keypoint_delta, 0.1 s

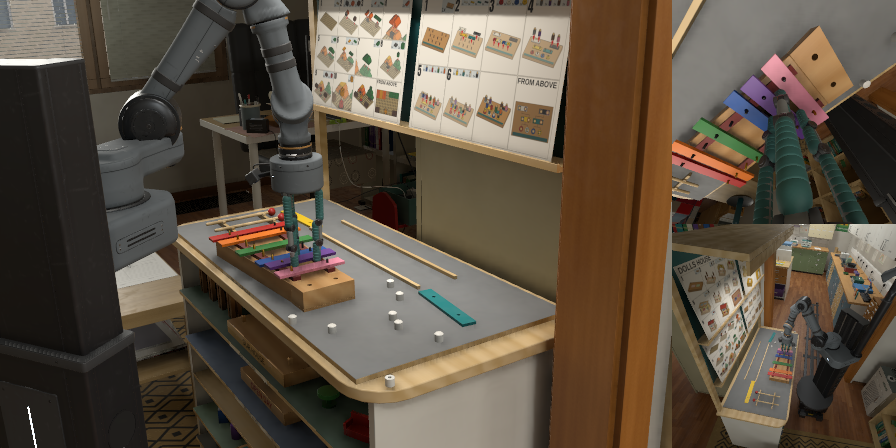R -88 507 1387, 1 100 1, 49 0 -87, 40. Base. Camera 586, -1 31 95, 100 4 0

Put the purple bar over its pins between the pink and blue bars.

R499500500506500492497500508 B500500500
